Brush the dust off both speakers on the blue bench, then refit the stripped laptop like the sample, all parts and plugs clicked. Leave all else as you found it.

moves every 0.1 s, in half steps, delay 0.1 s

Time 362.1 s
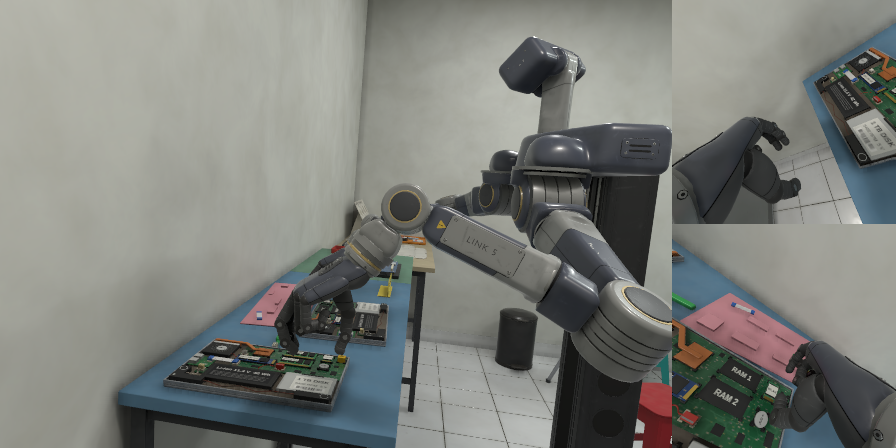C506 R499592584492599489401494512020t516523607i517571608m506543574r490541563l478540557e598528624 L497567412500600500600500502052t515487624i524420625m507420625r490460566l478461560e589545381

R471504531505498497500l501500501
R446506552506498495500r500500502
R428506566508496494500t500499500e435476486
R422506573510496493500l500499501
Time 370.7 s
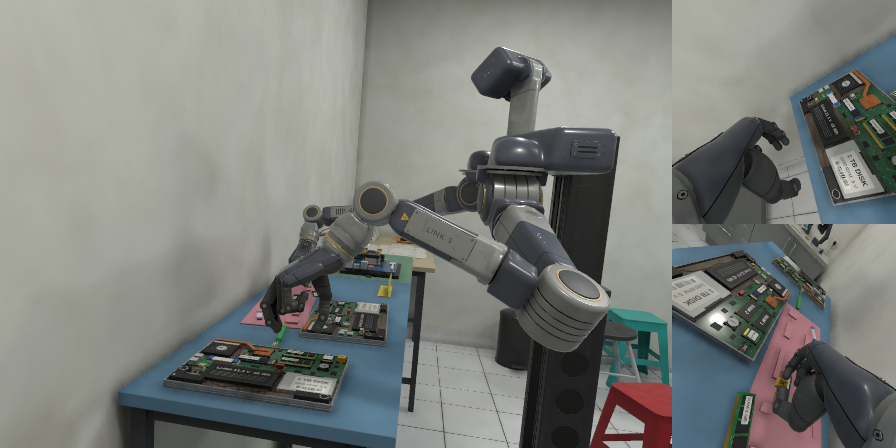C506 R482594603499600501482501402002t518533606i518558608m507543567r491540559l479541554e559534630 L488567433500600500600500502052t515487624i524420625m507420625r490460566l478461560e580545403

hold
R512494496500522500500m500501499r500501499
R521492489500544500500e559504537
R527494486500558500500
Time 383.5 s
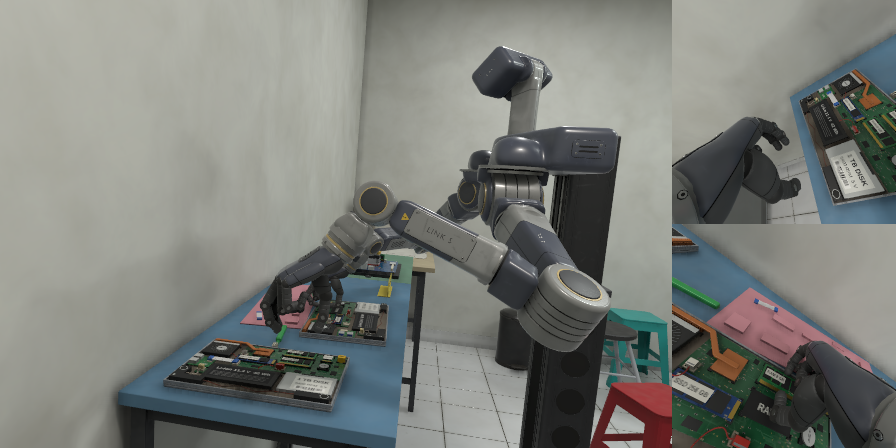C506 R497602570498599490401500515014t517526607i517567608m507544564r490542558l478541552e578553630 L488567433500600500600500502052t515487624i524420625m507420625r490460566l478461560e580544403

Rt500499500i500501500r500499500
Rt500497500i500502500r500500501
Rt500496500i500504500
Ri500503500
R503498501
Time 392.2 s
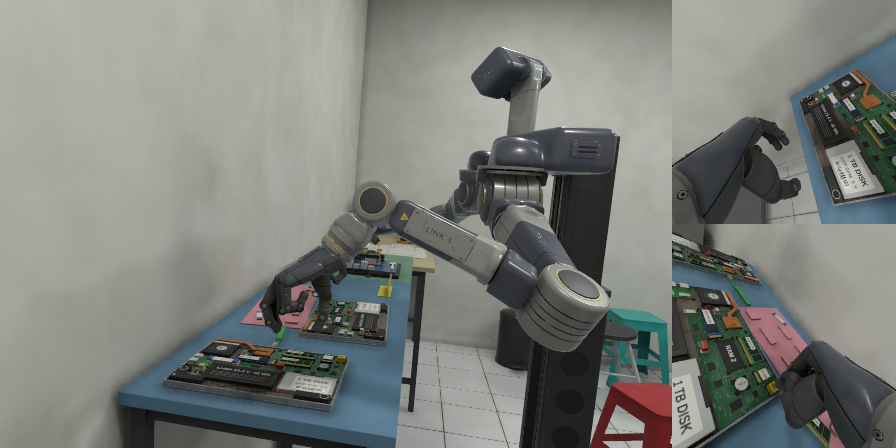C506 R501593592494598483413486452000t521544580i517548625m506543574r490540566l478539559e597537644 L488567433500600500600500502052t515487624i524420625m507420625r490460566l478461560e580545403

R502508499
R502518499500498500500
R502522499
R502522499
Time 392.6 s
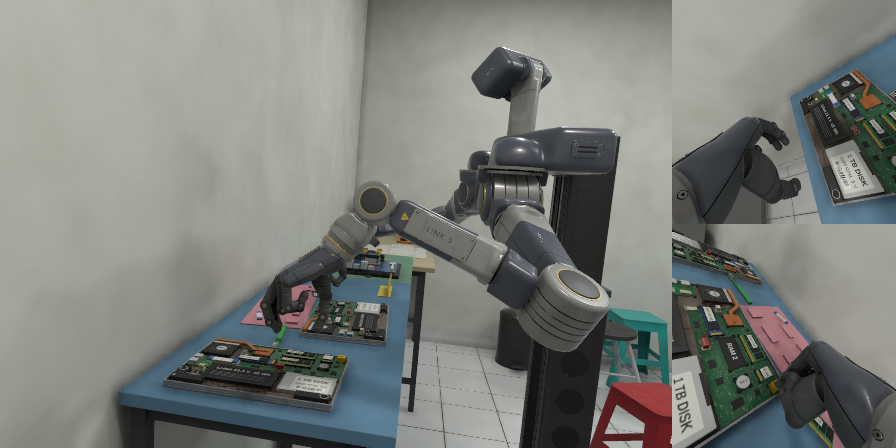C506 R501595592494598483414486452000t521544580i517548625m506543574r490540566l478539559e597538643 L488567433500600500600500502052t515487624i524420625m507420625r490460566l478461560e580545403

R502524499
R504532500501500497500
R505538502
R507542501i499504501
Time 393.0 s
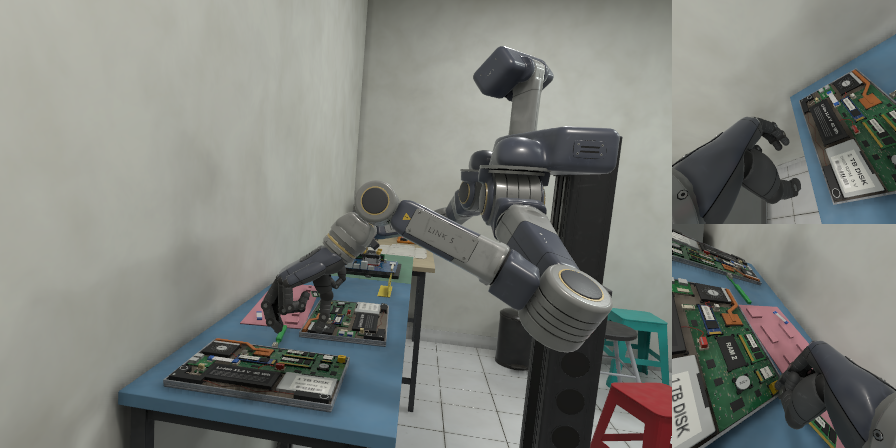C506 R500596592492598482414484452000t521544580i518545623m506543574r490540566l478539559e597540643 L488567433500600500600500502052t515487624i524420625m507420625r490460566l478461560e580544403

R508542503
R508540503i499504501
R508522503i498507502e496496502
R508504503e498486505
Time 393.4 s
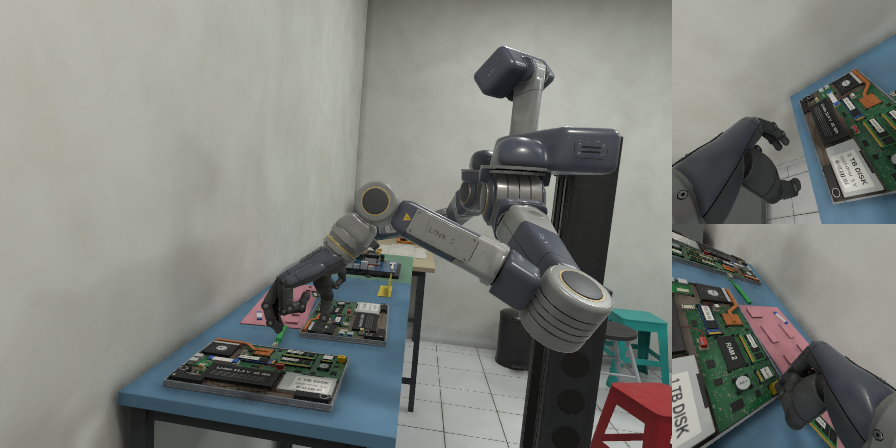C506 R500596592492598482414484452000t521543580i518544623m506543574r490540566l478539559e597541642 L488567433500600500600500502052t515487624i524420625m507420625r490460566l478461560e580545403

R505488502i498507502e498484505
R506476499i499504501
R524474481i499502501
R543482465i500502501
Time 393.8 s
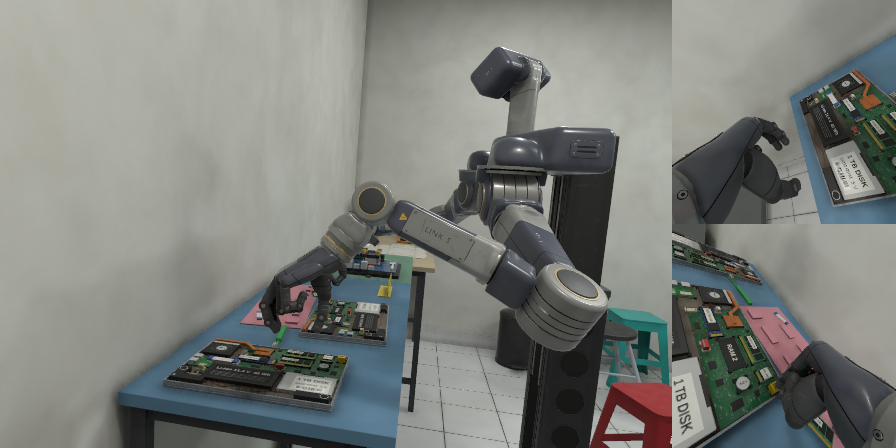C506 R503593591494598483414486452000t521544580i517547624m506543574r490540566l478539559e598537644 L488567433500600500600500502052t515487624i524420625m507420625r490460566l478461560e580544403

R546488459i500501500
R540492464e518490504
R525502478e508492503
R508508494e502502499
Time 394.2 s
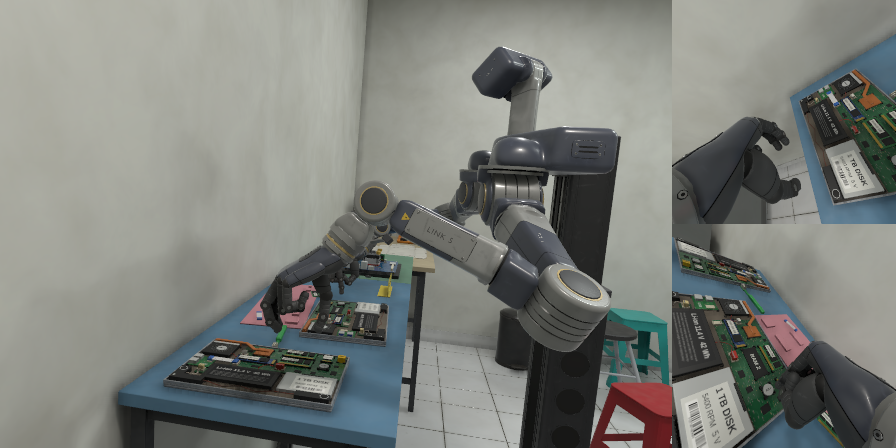C506 R511591583494598483413486452000t521544580i518546624m506543574r490540566l478539559e602535645 L488567433500600500600500502052t515487624i524420625m507420625r490460566l478461560e580544403

R502508499i500502501e499506498
hold
R503502501
hold
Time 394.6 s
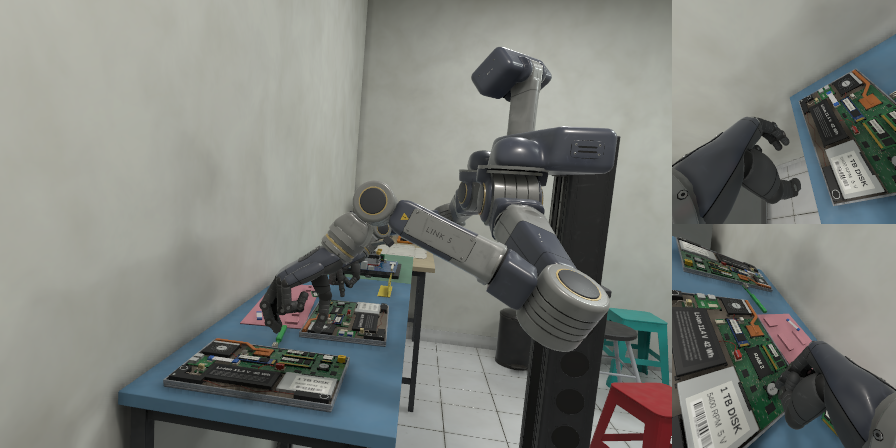C506 R511593583494598483414486452000t521544580i518548625m506543574r490540566l478539559e603536645 L488567433500600500600500502052t515487624i524420625m507420625r490460566l478461560e580545403

hold
hold
R502512499
R503526501
R503528501
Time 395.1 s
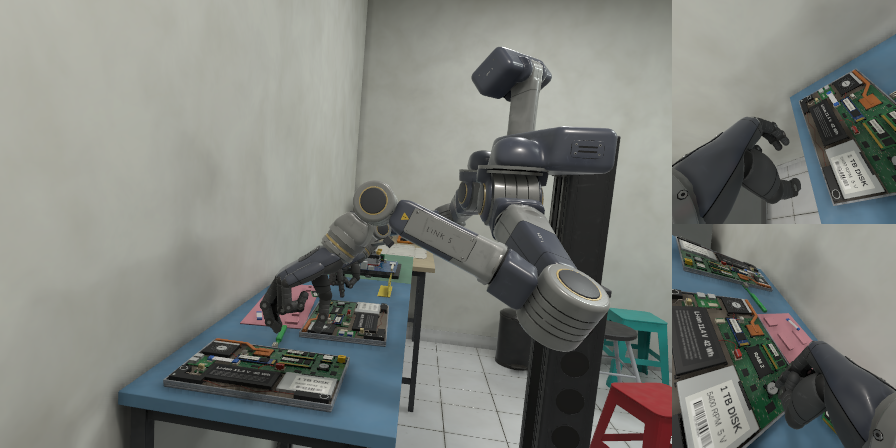C506 R511594584494598483413486452000t521544580i518548625m506543574r490540566l478539559e603536644 L488567433500600500600500502052t515487624i524420625m507420625r490460566l478461560e580544403

R501524502
R501522502
R504530503
R505536502i499503501
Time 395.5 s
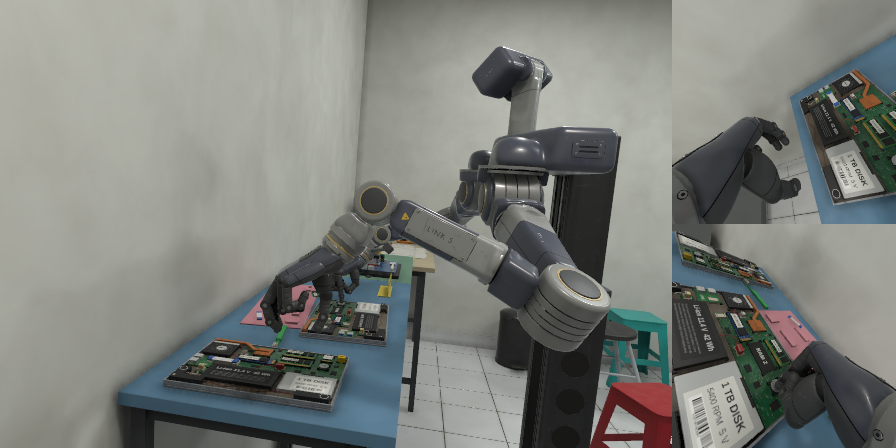C506 R510597583493598482414485452000t521544580i518545624m506543574r490540566l478539559e603539643 L488567433500600500600500502052t515487624i524420625m507420625r490460566l478461560e580544403

R506540504
R508542503
R509538504
R509522504i498506502
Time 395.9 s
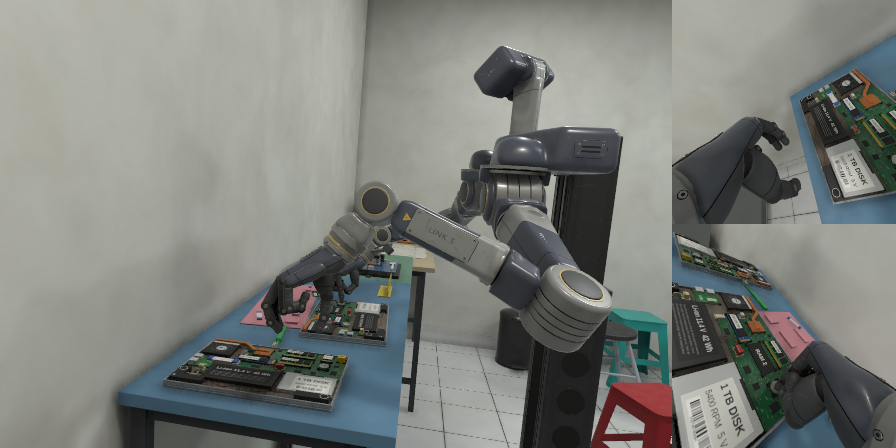C506 R510597583491598481414483452000t521544580i518544623m506543574r490540566l478539559e603540643 L488567433500600500600500502052t515487624i524420625m507420625r490460566l478461560e580545403

R507504505i498507502e498488505
R504484503i498506502e497480508
R510466502e504478507
R548470494i500501500e540482504
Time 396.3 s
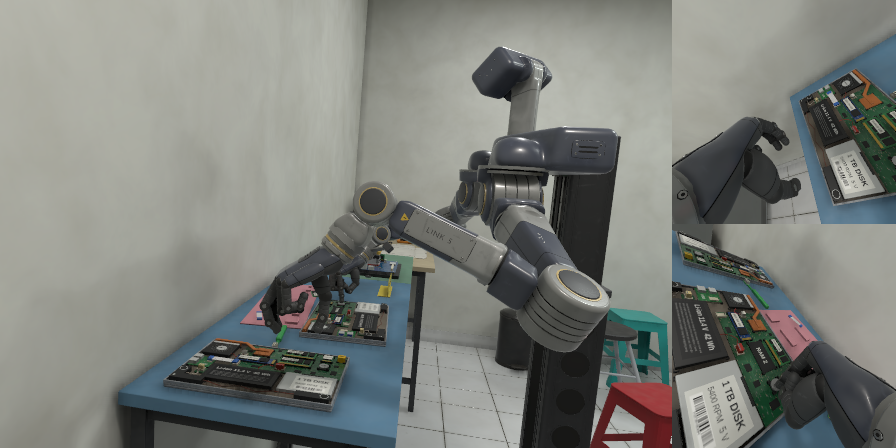C506 R511596584494598483414486452000t521544580i517548625m506543574r490540566l478539559e603538644 L488567433500600500600500502052t515487624i524420625m507420625r490460566l478461560e580545403

R587486490i500498499e578486499
R601496487e594490491
R599498488i500502501e593486484
R593500489500500500500i500502501e590480479
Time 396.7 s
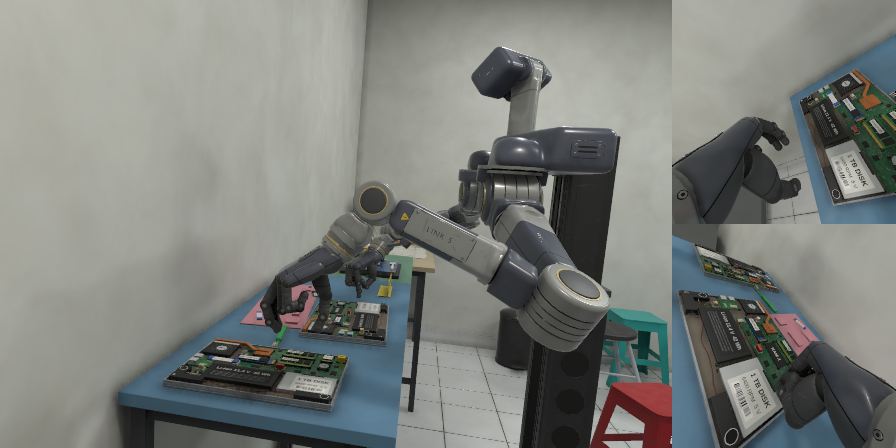C506 R529592582494598483413486452000t521544580i517546624m506543574r490540566l478539559e623534643 L488567433500600500600500502052t515487624i524420625m507420625r490460566l478461560e580544403

R582502490e572462484
R550514493e530462498
R517524498e498484505
R503526501
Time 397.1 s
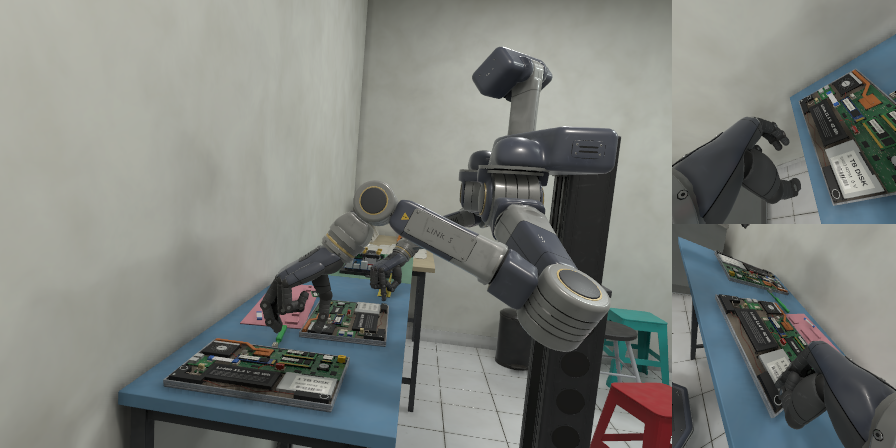C506 R542594580493598483413486452000t521544580i518548625m506543574r490540566l478539559e633528641 L488567433500600500600500502052t515487624i524420625m507420625r490460566l478461560e580544403

R500524500
R502522499
R505530502
R506536504i499503501
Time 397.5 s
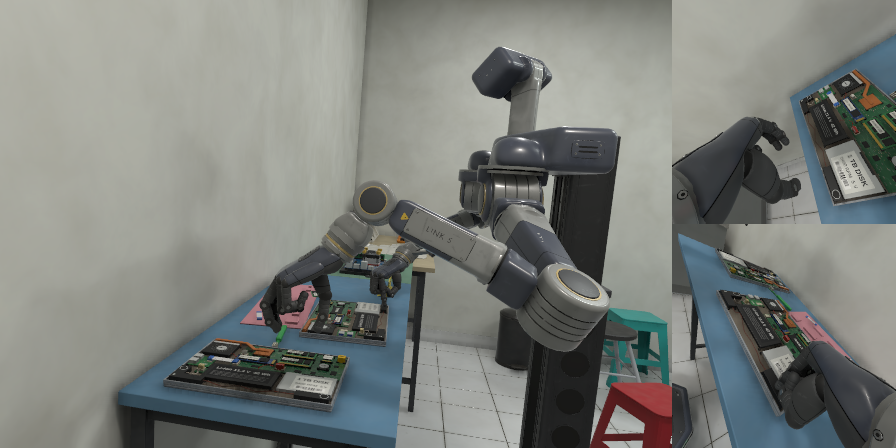C506 R542597580492598482414484452000t521544580i518545624m506543574r490540566l478539559e632529641 L488567433500600500600500502052t515487624i524420625m507420625r490460566l478461560e580544403

R508540503i499504501
R509542504i499505502
R510538506i499507502
R512522505i499506502
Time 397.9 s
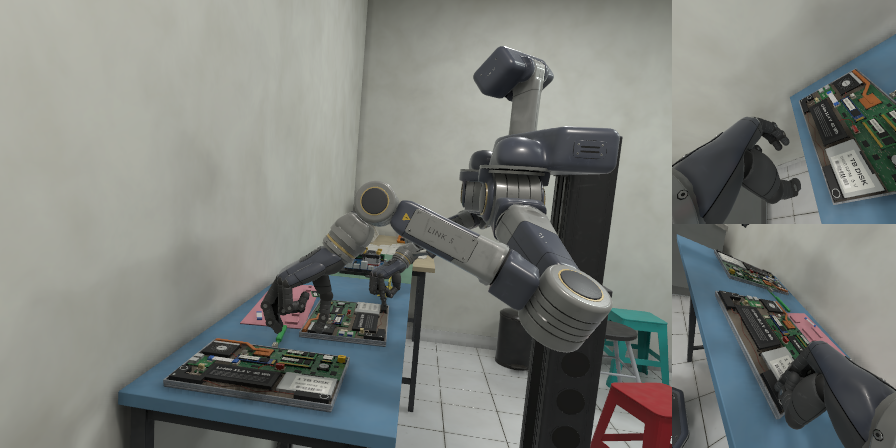C506 R541597580491598482414483452000t521544580i518543623m506543574r490540566l478539559e631529641 L488567433500600500600500502052t515487624i524420625m507420625r490460566l478461560e580545403

R512504505i499506502
R508486503i499506502
R500470500
R477472494i500498500
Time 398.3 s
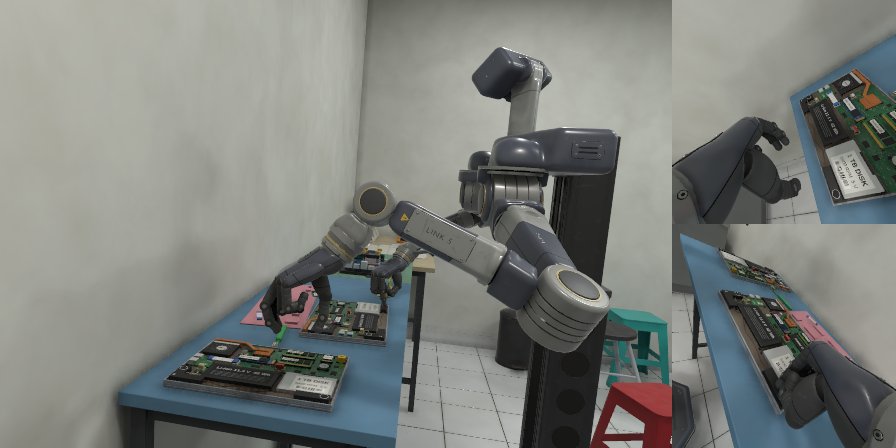C506 R542596580494598483413486452000t521544580i517549625m506543574r490540566l478539559e632528641 L488567433500600500600500502052t515487624i524420625m507420625r490460566l478461560e580545403

R456488489i501496499
R446498487
R452502489i500499500
R472516494
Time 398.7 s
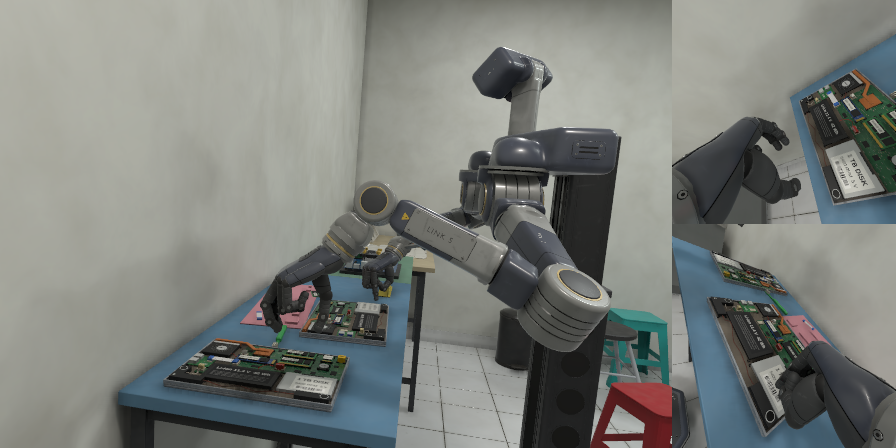C506 R534592578494598483413486452000t521544580i518547624m506543574r490540566l478539559e623532643 L488567433500600500600500502052t515487624i524420625m507420625r490460566l478461560e580545403

R493528499
R503528501
R504524500
R503524501
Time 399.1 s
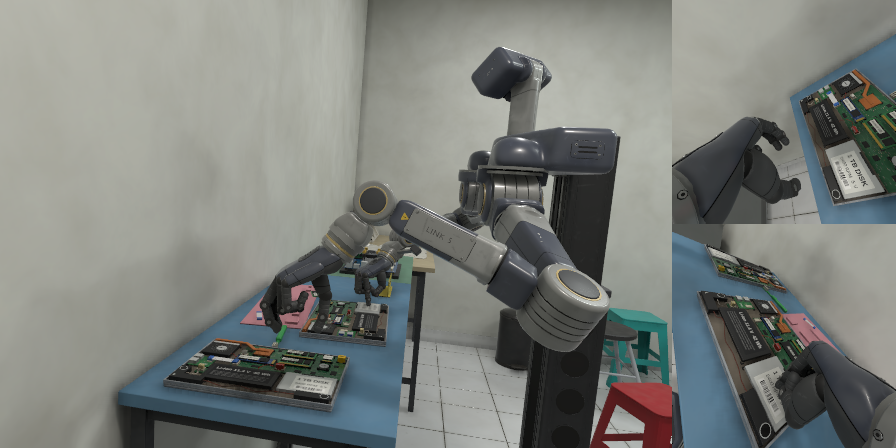C506 R530597577494598483413486452000t521544580i517547624m506543574r490540566l478539559e619536643 L488567433500600500600500502052t515487624i524420625m507420625r490460566l478461560e580545403

R504530500i500502501
R505536502
R506540504
R509542504i499506502
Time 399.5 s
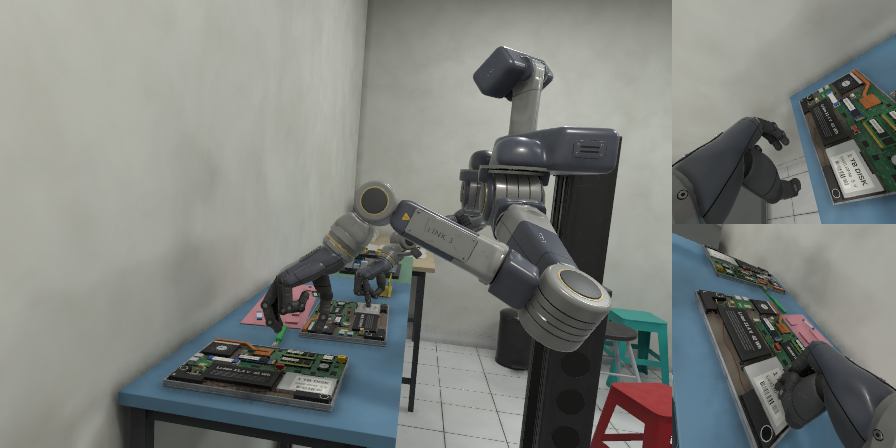C506 R529598577491598482414483453000t521544580i518543623m506543574r490540566l478539559e619537642 L488567433500600500600500502052t515487624i524420625m507420625r490460566l478461560e580544403

R511538504
R511522504
R511504504
R508482503i499505502
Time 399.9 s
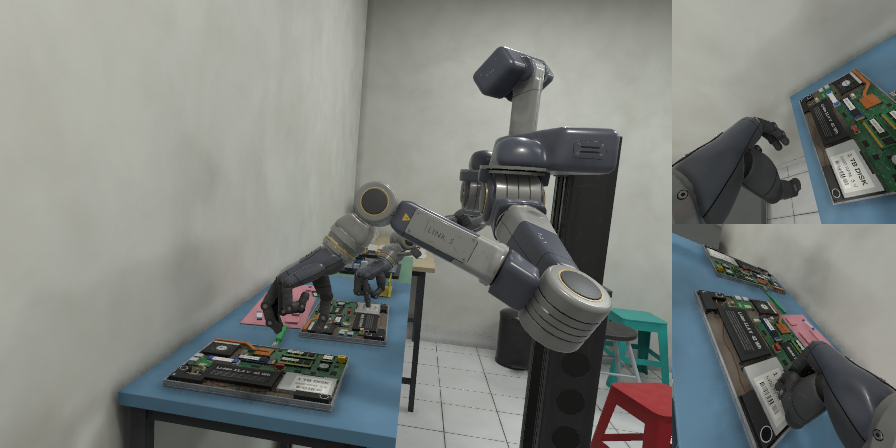C506 R530598577493598482414485452000t521544580i518546624m506543574r490540566l478539559e619537643 L488567433500600500600500502052t515487624i524420625m507420625r490460566l478461560e580545403

R498464496i499504501
R473466469i500501500
R446480442i500498499e419554490
R435490434i500501500
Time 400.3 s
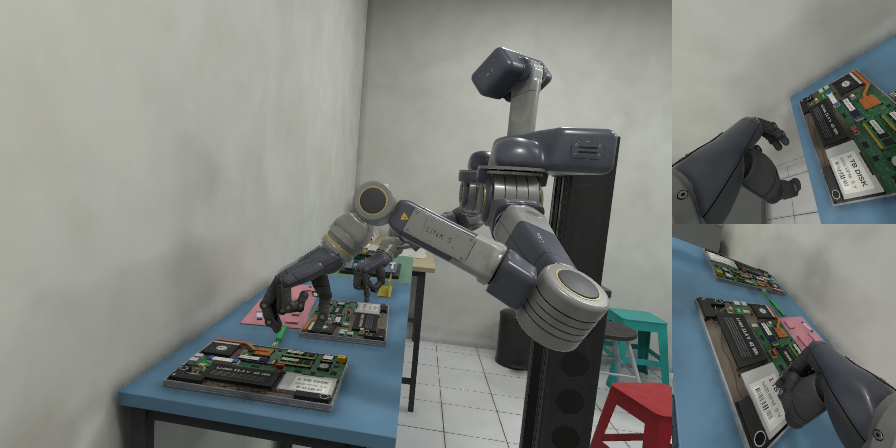C506 R528592575494598483413486452000t521544580i517548625m506543574r490540566l478539559e615537643 L488567433500600500600500502052t515487624i524420625m507420625r490460566l478461560e580545403

R441494440i500502501
R466502463i500502501
R492506488
R504506500
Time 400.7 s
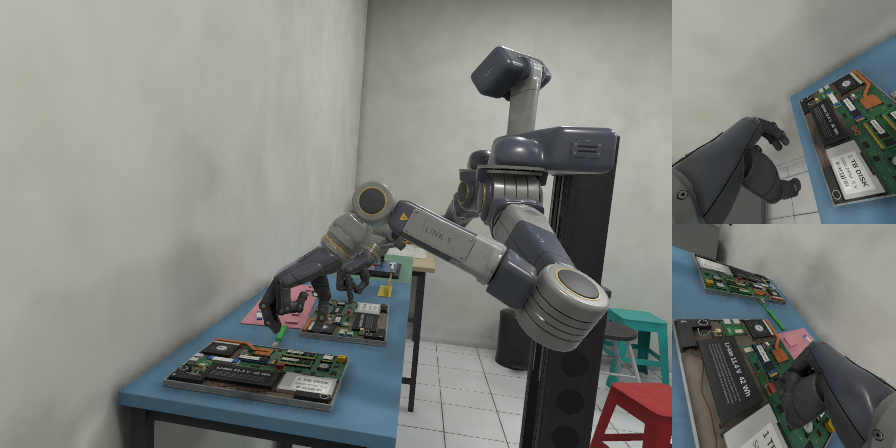C506 R516592562494598483413487452000t521544580i518547624m506543574r490540566l478539559e597547639 L487567433500600500600500502052t515487624i524420625m507420625r490460566l478461560e580544403

R504504503
hold
hold
hold
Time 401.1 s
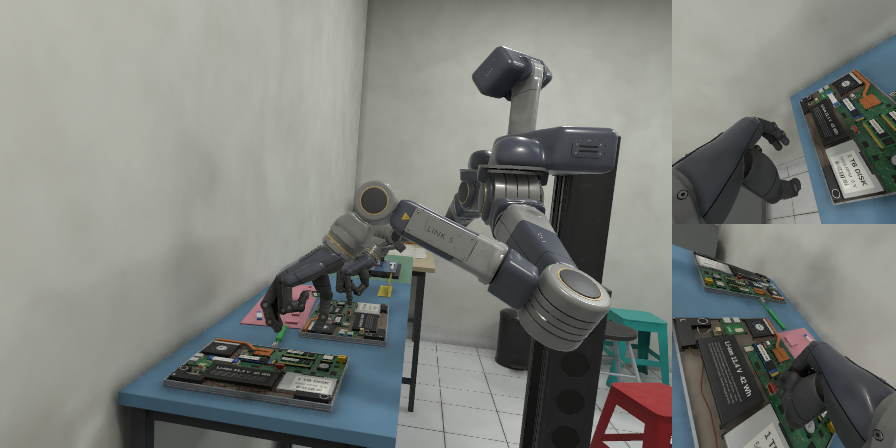C506 R516592562494598483413486452000t521544580i518548625m506543574r490540566l478539559e597548639 L488567433500600500600500502052t515487624i524420625m507420625r490460566l478461560e580544403

hold
R504508500
R504518500
R502522499
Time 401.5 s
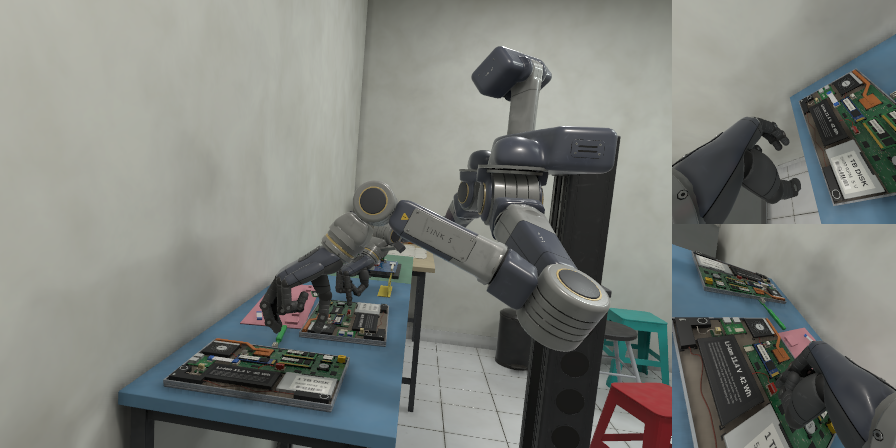C506 R516593562494598483413486452000t521544580i517548625m506543574r490540566l478539559e598548639 L488567433500600500600500502052t515487624i524420625m507420625r490460566l478461560e580544403

R502522499
R503522501
R504530503
R504536503
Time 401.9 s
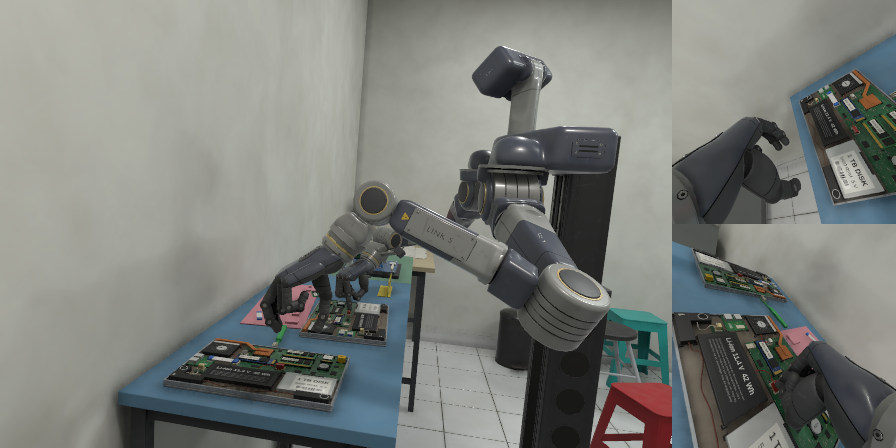C506 R515596562492598482414484452000t521544580i518547624m506543574r490540566l478539559e599550638 L488567433500600500600500502052t515487624i524420625m507420625r490460566l478461560e580544403

R506540504i499502501
R506540504
R506538504
R506520504
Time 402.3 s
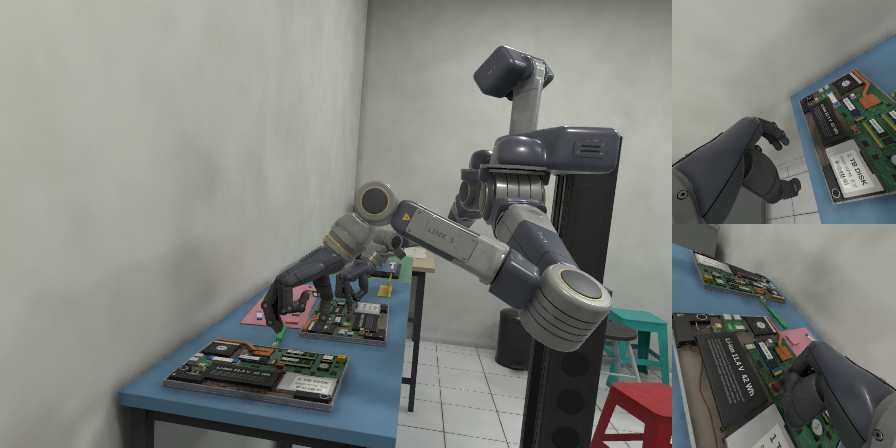C506 R515596562491598481414483452000t521544580i518545623m506543574r490540566l478539559e599550638 L488567433500600500600500502052t515487624i524420625m507420625r490460566l478461560e580544403

R506502504
R504486503i499504501
R505474497
R526476467i500502501
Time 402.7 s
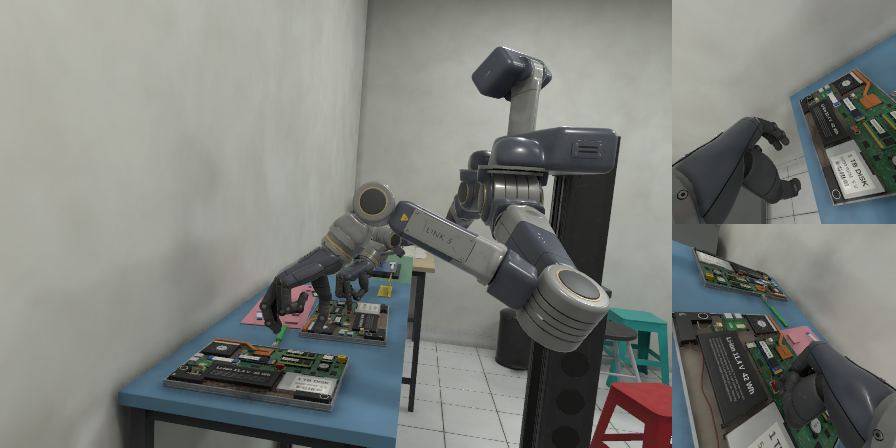C506 R516595562494598483413486452000t521544580i517547624m506543574r490540566l478539559e598550638 L488567433500600500600500502052t515487624i524420625m507420625r490460566l478461560e580545403

R545490435
R551498423i500501500e491546469
R544502431
R527514460
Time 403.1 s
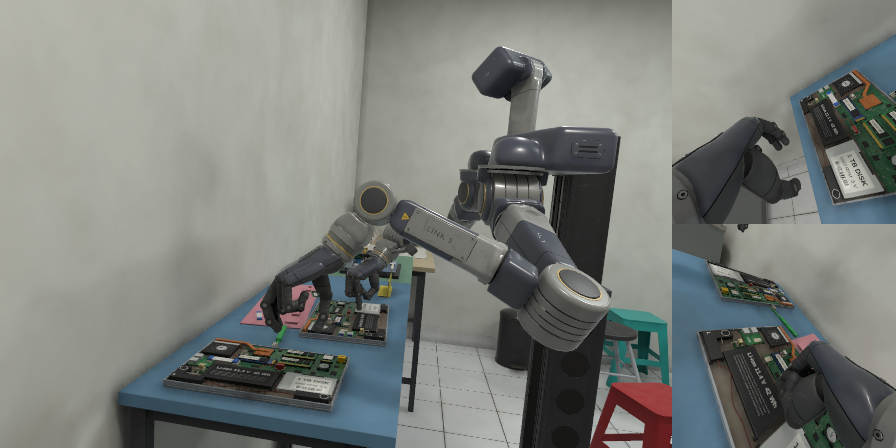C506 R525593549494598483413486452000t521544580i517548625m506543574r490540566l478539559e597558632 L488567433500600500600500502052t515487624i524420625m507420625r490460566l478461560e580545403

R510526488
R503528501
R503524501
R501522502
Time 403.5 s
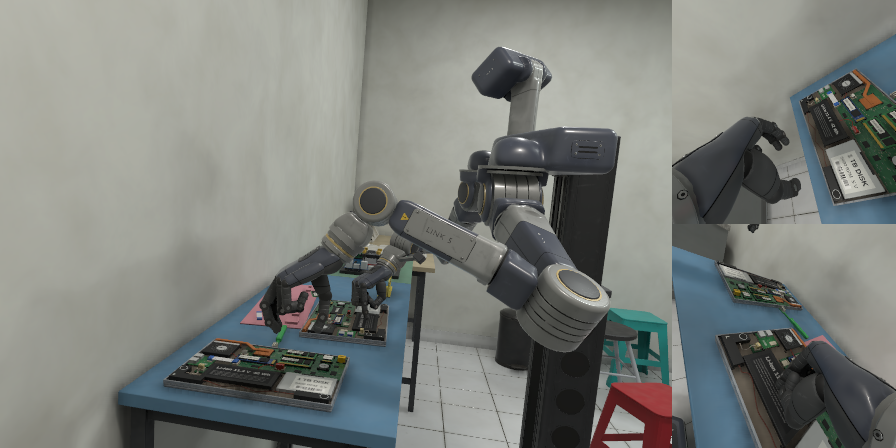C506 R527597545494598483413486452000t521544580i517548624m506543574r490540566l478539559e598560630 L488567433500600500600500502052t515487624i524420625m507420625r490460566l478461560e580544403

R504530503i499504501
R504536503i499504502
R506540504
R506540504
